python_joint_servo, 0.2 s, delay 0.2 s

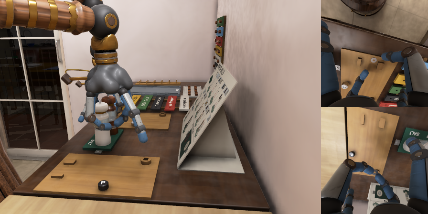R joints 47 56 -99 93 54 -84 -4, 652 -185 132, 2 -1 -100, 57 82 1, 12, tips 0 -16 164, 121 0 174, 0 16 164, -121 0 174. L joints 53 65 -130 106 48 -66 44, 496 221 37, 3 5 -100, -87 50 0, 61, tips 0 41 172, 146 0 157, 0 -40 171, -145 0 159. Torso joints 563. Base. Camera 862 -802 390, -11 95 -30, 99 11 -1
right.servo_j([0.822, 0.970, -1.735, 1.632, 0.934, -1.458, -0.066])
right.gripper.move(0.012)
right.move_thumb(0.000, -0.016, 0.164)
right.move_index(0.121, 0.000, 0.174)
right.move_middle(0.000, 0.016, 0.164)
right.move_ring(-0.121, 0.000, 0.174)
left.servo_j([0.923, 1.139, -2.274, 1.854, 0.834, -1.149, 0.763])
left.gripper.move(0.061)
left.move_thumb(0.000, 0.041, 0.172)
left.move_index(0.146, 0.000, 0.157)
left.move_middle(0.000, -0.040, 0.171)
left.move_ring(-0.145, 0.000, 0.159)
torso.move(0.563)
base.move(0.000, 0.000, 0.000)

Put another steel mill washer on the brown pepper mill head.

right.servo_j([0.787, 0.949, -1.743, 1.831, 0.917, -1.584, 0.131])
right.gripper.move(0.000)
right.move_thumb(0.000, -0.012, 0.160)
right.move_middle(0.000, 0.010, 0.159)
right.move_ring(-0.122, 0.000, 0.174)
left.servo_j([0.922, 1.140, -2.273, 1.856, 0.834, -1.151, 0.763])
left.move_thumb(0.000, 0.040, 0.171)
left.move_index(0.146, 0.000, 0.158)
left.move_ring(-0.147, 0.000, 0.158)
